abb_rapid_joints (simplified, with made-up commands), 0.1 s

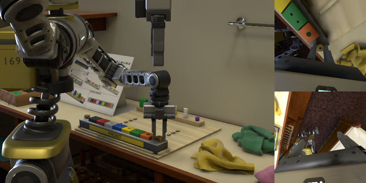R joints -3 115 32 112 -56 104 -145, 313 -345 1229, 0 0 -100, 0 -100 0, 110. L joints 28 44 -49 116 49 -98 141, 349 196 849, 0 0 -100, 100 -4 0, 23. Torso joints 471. Base. Camera 273 -1180 1361, 0 97 -24, 100 0 0
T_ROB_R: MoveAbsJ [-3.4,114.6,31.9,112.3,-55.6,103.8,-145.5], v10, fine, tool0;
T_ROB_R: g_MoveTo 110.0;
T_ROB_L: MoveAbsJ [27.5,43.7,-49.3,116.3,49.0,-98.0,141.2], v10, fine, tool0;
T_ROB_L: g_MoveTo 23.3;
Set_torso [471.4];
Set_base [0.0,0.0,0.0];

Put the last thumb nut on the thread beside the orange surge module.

T_ROB_R: MoveAbsJ [-3.4,114.7,31.9,112.3,-55.6,103.8,-145.5], v10, fine, tool0;
T_ROB_L: MoveAbsJ [30.0,45.2,-52.6,116.3,50.5,-96.0,124.0], v150, fine, tool0;
T_ROB_L: g_MoveTo 17.4;
